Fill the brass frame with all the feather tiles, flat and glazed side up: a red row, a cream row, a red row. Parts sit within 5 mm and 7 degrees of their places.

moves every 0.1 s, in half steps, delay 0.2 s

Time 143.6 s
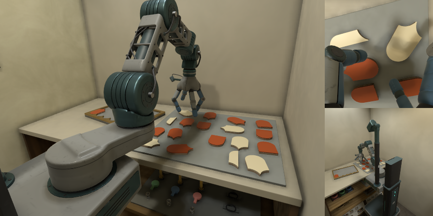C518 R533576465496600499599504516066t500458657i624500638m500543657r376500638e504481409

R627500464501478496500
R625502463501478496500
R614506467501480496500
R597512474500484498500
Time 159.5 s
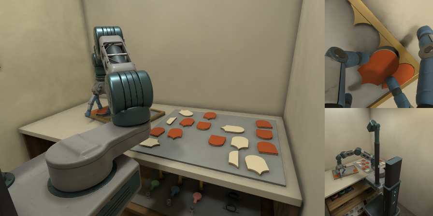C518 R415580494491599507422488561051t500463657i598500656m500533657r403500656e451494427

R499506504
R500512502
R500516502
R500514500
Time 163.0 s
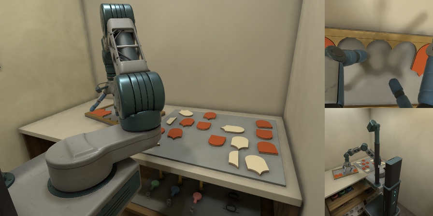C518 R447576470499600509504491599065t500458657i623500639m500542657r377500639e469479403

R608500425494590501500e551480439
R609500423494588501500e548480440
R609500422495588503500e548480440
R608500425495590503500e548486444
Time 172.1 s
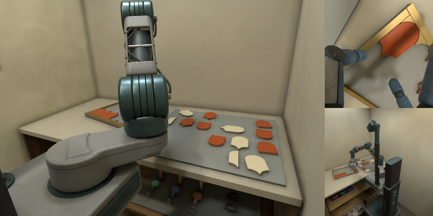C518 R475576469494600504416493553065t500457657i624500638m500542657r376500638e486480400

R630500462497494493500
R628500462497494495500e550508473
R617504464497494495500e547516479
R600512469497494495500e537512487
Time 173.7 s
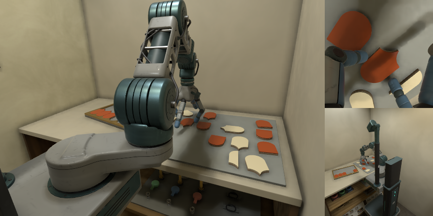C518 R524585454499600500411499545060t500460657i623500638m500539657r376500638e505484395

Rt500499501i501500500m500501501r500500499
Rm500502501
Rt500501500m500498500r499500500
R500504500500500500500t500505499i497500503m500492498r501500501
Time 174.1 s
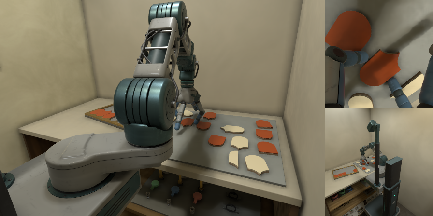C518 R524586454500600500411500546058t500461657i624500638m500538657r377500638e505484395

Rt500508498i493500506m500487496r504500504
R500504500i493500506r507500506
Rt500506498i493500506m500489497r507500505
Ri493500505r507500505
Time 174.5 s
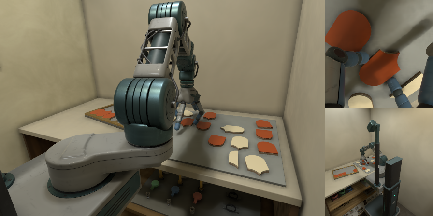C518 R524586454500600500411500546052t500464656i620500641m500535656r378500640e504484395

Ri493500505r507500505
Rt500506499i493500505r507500505
Ri493500505r507500505
Ri493500505r507500505
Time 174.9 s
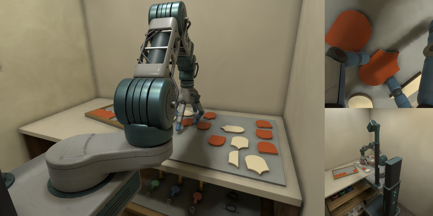C518 R524586454500600500411500545051t500464656i612500648m500534656r386500646e504484395

R500500500r507500504
R500488500i498500501r507500504
R498474502500502500500t500507498i502500498r508500504
R489462502500510500500
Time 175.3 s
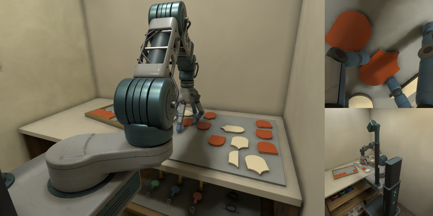C518 R524586454500600500411500545051t500464657i605500653m500535656r394500651e504484394

R479460504500522500500i499500500m500490497r505500503
R459470510500544500500i495500503
R440482517498566498500i493500504m500489497r502500501
R424492522496584497500
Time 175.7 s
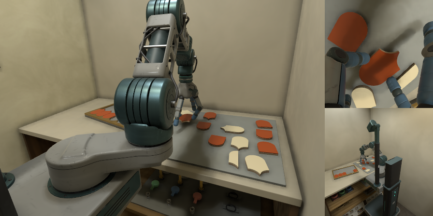C518 R519578455500600500421500561051t500464657i605500652m500535656r402500655e501480393

R416496524496594499500e465502522
R412500522496598499500
R412500522496598499500i498500501
R410500523496598501500
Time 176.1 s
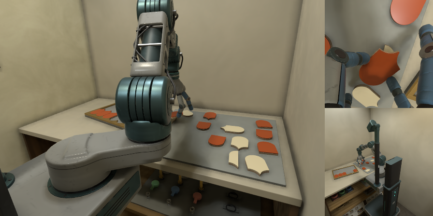C518 R504576459501600498467503594051t500464657i601500655m500534657r403500656e493480397

R412500523498600502500
R414500522498600502500
R412500522497600504500
R412500522497600504500
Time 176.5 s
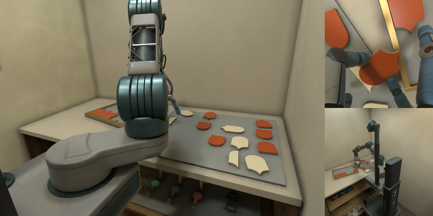C518 R483577465498600495547505588051t500464657i599500655m500534657r403500656e486479403

R414498522497598504500
R414498522499598504500e470504517
R412500522499600504500
R412500522501600504500
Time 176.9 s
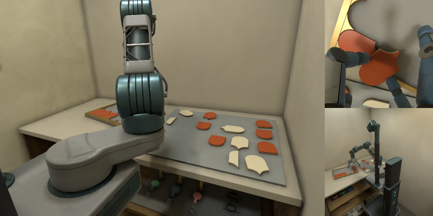C518 R466576469494600496591507542051t500464657i599500655m500534657r403500656e478479408

R414500522501598504500
R421504519501588504500
R434508516501576504500
R453514511502554502500
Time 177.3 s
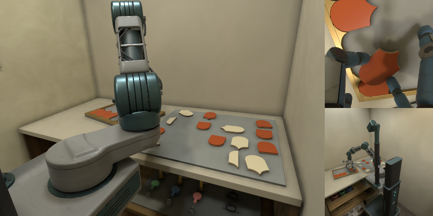C518 R448577474491600502595510471051t500464657i599500655m500534657r403500656e470479411

R470516506502534502500
R487510504502516502500
hold
hold
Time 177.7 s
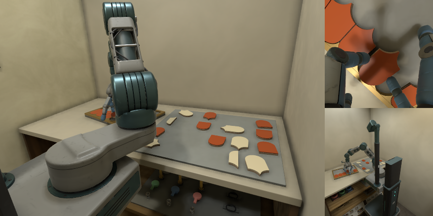C518 R438580476490599506578511439051t500464657i599500655m500534657r403500656e465479413

hold
R500502498
R500506498
R500512500
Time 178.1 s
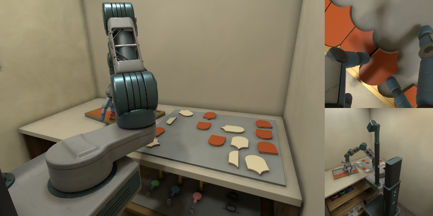C518 R438580476490599507578512439051t500464657i599500655m500534657r403500656e466479413

R500516500
R500514500
R500508498
R495502493
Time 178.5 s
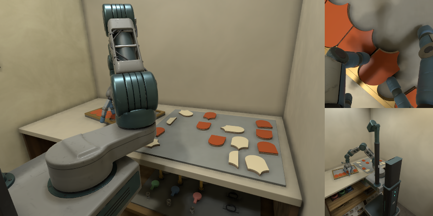C518 R438583476490599507578512439051t500464657i599500655m500534657r403500656e465480414

R490500490
R491500492
hold
hold
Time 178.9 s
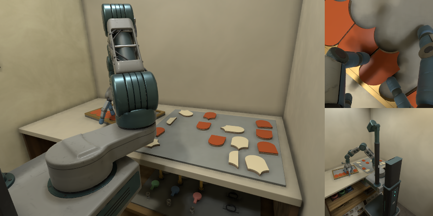C518 R437584475490599507578512439051t500464657i599500655m500534657r403500656e465480413

Rt500504499m500494498
Rt500501500m500501500
Rt500498500m500502500
Rt500496500m500504500
R500500498t500495500m500504500
Rt500497500m500504500
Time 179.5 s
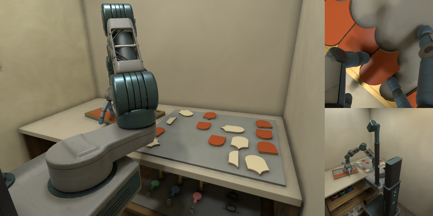C518 R437583475490599507578512439054t500463657i599500655m500536657r403500656e465480413

hold
Rm500503500
hold
R500496500
R500488500
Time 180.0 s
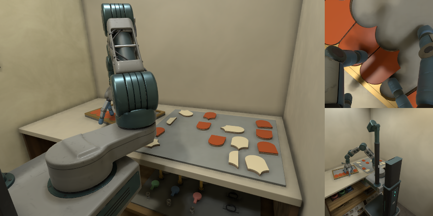C518 R437583474490599507578512439061t500459657i599500655m500540657r403500656e465480413

R500476500i508500495m500502500r491500495
R508472500t500499501i515500491m500501501r485500492
R520472500500498498500i520500487m500501501r485500491
R547478497498496498500t500499501i516500489r483500488
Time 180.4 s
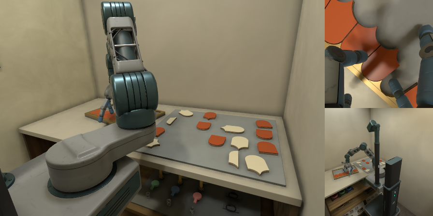C518 R437579474490599507578512439063t500459657i605500652m500542657r396500653e465478411

R576486497498496498500t500499500i512500491r487500490e542502484
R605492496498494498500i507500494r489500492e554504482
R623498496498492498500e555500488
R631500495496492497500e557500491
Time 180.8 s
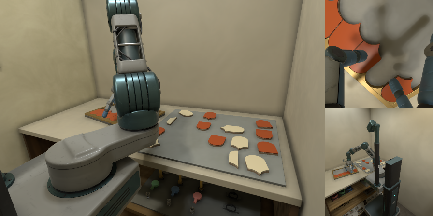C518 R453576474492599506580510442065t500458658i622500640m500542658r379500641e473478408

R635500496496492497500r499500499e559506491
R638498494499490496500i501500499
R636500494499490496500
R633502496497492495500
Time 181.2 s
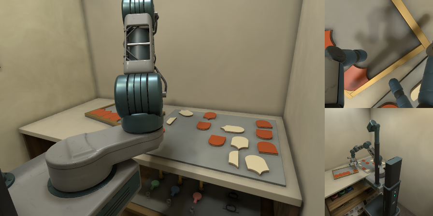C518 R482576473493600504585508447065t500458657i623500639m500542658r376500638e486478406

R635500496499492496500
R635500496499492496500
R636500494499492496500
R633502496499492496500e556532505
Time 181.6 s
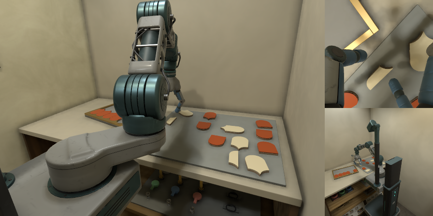C518 R511576471495600502588505453065t500458657i624500638m500542658r376500638e498482406

R635500496499492494500e558540507
R627502494499492494500
R613508496499494496500
R588516499499494496500
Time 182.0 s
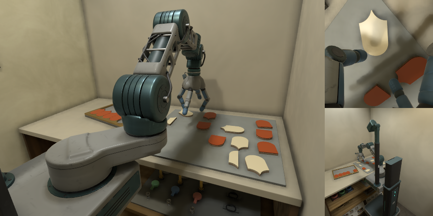C518 R543576470498600500591502459065t500458657i624500638m500542658r376500638e510490408

R559520499
R531516500
hold
hold
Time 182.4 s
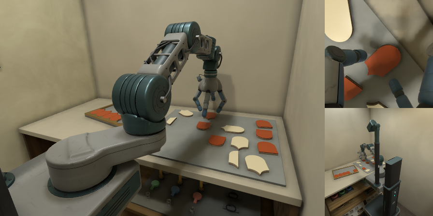C518 R554579469499600500592500461065t500458657i624500638m500542658r376500638e516497411

hold
R500500500
R500508500t500502499m500497499
R500522502t500505499i498500502m500492498r502500502
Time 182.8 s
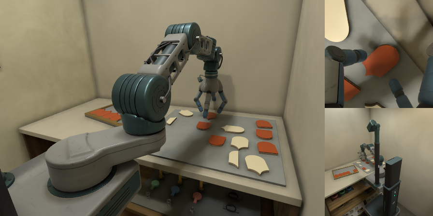C518 R554580470500600500592500461065t500458657i624500638m500542658r376500638e516497411

R500530502t500501500i500500499m500497500r500500499
R500530502t500504500i499500501m500494499r501500501
R500520500t500499501i501500499m500502501r499500499
R500510500
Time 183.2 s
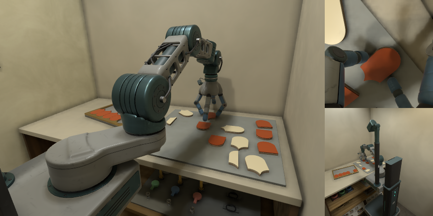C518 R554585470500600500592500461058t500460657i623500639m500537657r377500639e517499412

Rm500503501
Rm500503501
Ri501500499m500504501
Rt500504501m500497501
Rt500504500
Rt500505500m500496500
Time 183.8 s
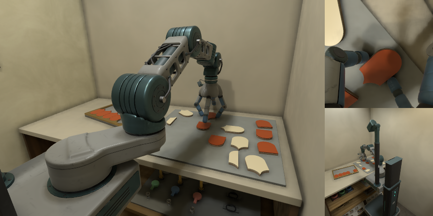C518 R554585470500600500592500461057t500462658i624500639m500538657r376500638e517499412

Rt500506500m500500499
Rt500503499i500500499m500495499
Rt500506498i498500502m500490497r503500502
Rt500507497i493500506m500485495r507500506
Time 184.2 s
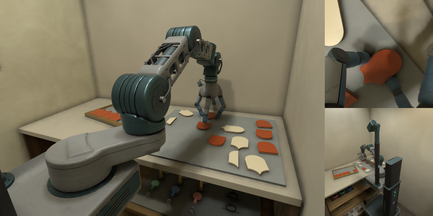C518 R553585470500600500592500461054t500465658i624500639m500538658r376500638e517499412

Rm500486496
Ri493500505r507500505
Ri493500505r507500505
Ri493500505r507500505
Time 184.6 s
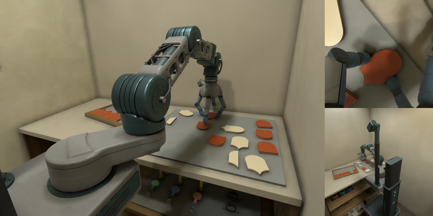C518 R554586470500600500592500461051t500465657i617500644m500536657r383500644e517499412

Ri493500505r507500505
R500496500i493500505r507500505
R500482500i493500505r507500504
R492468500500494500500i493500504r507500504
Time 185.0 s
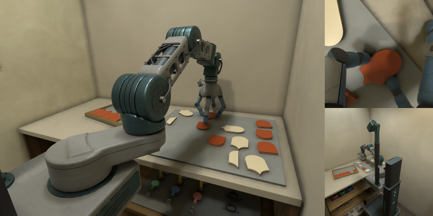C518 R554585470500600500592500461051t500465657i609500650m500535657r391500650e517499412

R480460498500484500500r507500504
R460464498500468500500i498500501r507500503
R433474497500446500500i497500501e471468482
R407486498498426500500i496500502r504500502e459470480
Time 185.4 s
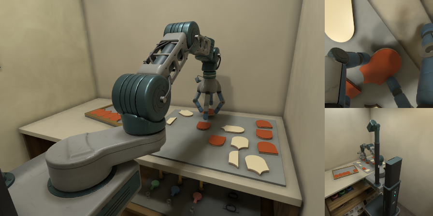C518 R548578470500600500598500478051t500465657i603500653m500535657r400500655e514494410

R389494497498414500500
R380498497498406502500i496500502
R376500496498404502500
R378500497498404500500
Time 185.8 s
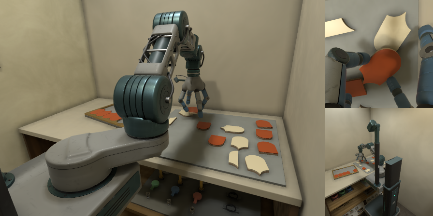C518 R527577469501600500594499534051t500465657i599500655m500535657r403500656e504487406

R378500497498406500500
R378498497498406500500
R378498497498404500500
R378500497498404500500e450496496
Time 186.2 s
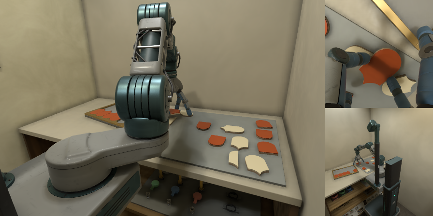C518 R501577469502600500549499587051t500465657i597500656m500535657r403500656e492482403

R378500499498404500500
R378500497500404500500
R378500497500406500500
R385502496500412500500
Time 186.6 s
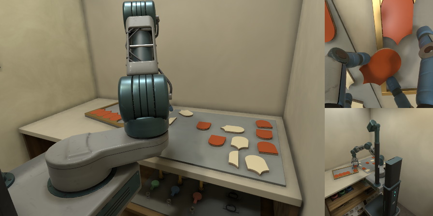C518 R475577468503600501479500598051t500465657i597500656m500535657r403500656e481480403

R396506498500420500500
R421512497500436500500
R447518498500458500500
R472516499500478500500
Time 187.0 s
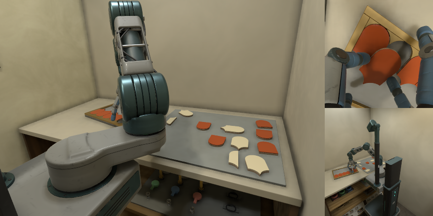C518 R453578467502600502428500569051t500465657i597500656m500535657r403500656e471480405

hold
hold
hold
hold
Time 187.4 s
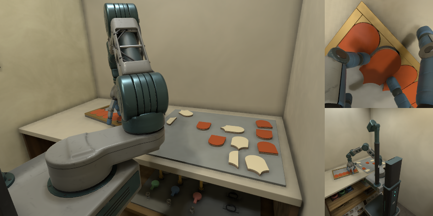C518 R449580467502600503421500562051t500465657i597500656m500535657r403500656e469481406

hold
R502502502497500504500
R503506505497498506500
R504508503
R500508500500500502500
